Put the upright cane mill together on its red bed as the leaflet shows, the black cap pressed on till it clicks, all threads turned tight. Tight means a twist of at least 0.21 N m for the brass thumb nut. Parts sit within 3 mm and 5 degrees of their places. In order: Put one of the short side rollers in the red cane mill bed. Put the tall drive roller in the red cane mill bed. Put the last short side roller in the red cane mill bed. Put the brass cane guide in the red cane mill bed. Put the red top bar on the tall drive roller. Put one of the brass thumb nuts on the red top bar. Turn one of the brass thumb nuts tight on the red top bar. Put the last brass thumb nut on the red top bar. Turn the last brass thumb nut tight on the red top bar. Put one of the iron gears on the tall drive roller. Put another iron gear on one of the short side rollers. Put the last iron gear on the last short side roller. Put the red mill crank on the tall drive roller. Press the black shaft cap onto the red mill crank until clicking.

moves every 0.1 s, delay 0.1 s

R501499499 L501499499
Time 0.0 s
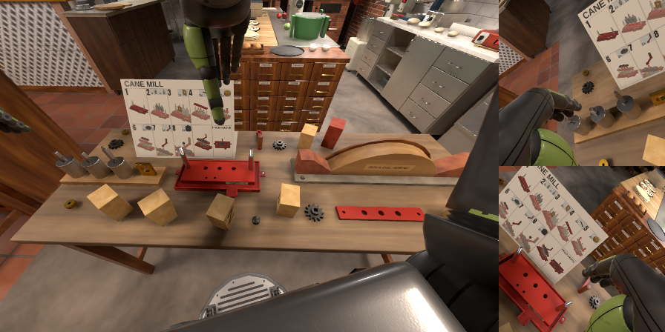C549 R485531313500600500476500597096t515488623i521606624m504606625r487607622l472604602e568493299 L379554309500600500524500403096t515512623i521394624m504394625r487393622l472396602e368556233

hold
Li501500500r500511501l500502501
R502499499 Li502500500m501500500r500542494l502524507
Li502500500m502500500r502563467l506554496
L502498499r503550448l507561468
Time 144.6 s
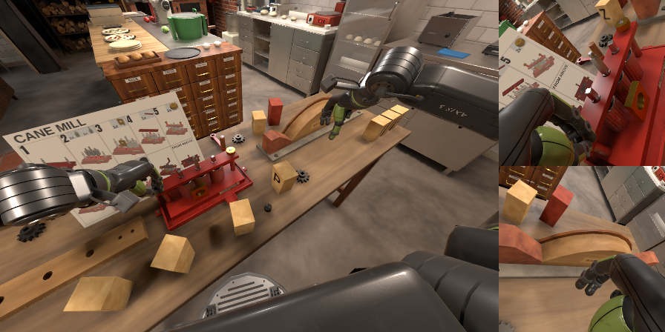C549 R561578357500600500502500600057t515511624i524583626m506582625r490540566l479539559e620540286 L436594308501599511484511402000t515456623i524447625m506450625r490458557l478459552e367549237

L479503513i499501500
L486501517r500500501
L490500519i500497501r500500501l500500501e501495506
L491500516e501497505
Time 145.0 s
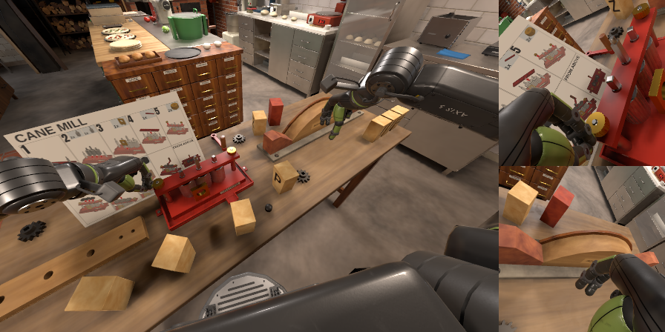C549 R561577357500600500502500600057t515511624i524583626m506582625r490540566l479539559e621540285 L429594313502599510485511402000t514458623i523452624m506448625r490458560l479459554e367549233

L493499510i501497501e500500501
L496499503
Lm500502499
hold
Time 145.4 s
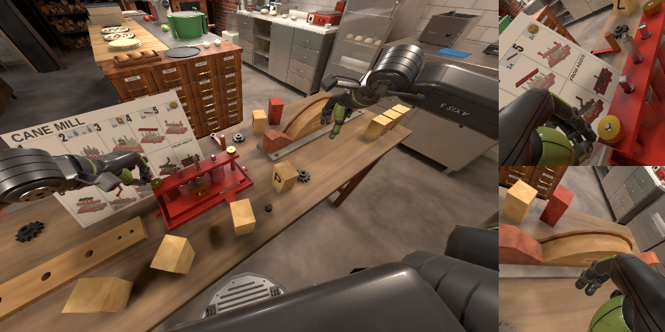C549 R561577357500600500502500600057t515511624i524583626m506582625r490540566l479539559e621540285 L426594316502599510485510402000t515456622i524447625m506448626r490458560l478459555e367548233

hold
L504499499
L509499499
L513499504t500498500
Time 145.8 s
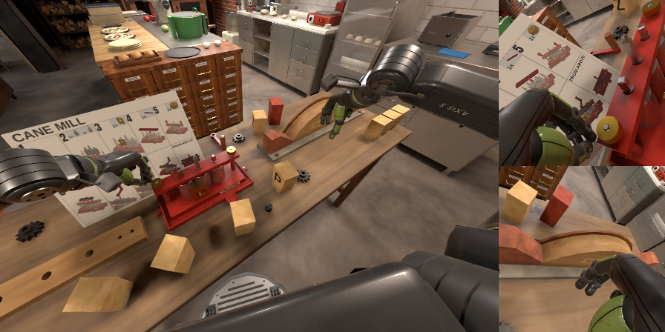C549 R561577357500600500502500600057t515511624i524583626m506582625r490540566l479539559e621540285 L427594316502599511485511402000t515456622i524447625m506448625r490458560l478459555e367548233

L515499510i499501499
L520499510m500502499
L522499505t501497500
L521500499t503492498i499503499m500505498
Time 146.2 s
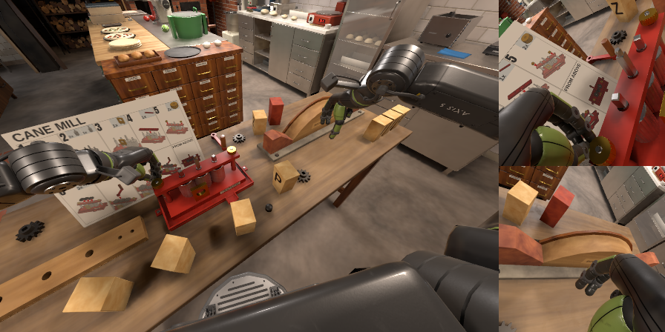C549 R561577357500600500502500600057t515511624i524583626m506582625r490540566l479539559e621540285 L433594320501599511485511402000t512455623i523448625m506447626r490458560l478459555e369547241

L520501494t504489496i499506498m500509496r500500499l500500499
L519501489r500499497l500499498
L517501486
L511499483t502489496i498505498r500499497l500499498
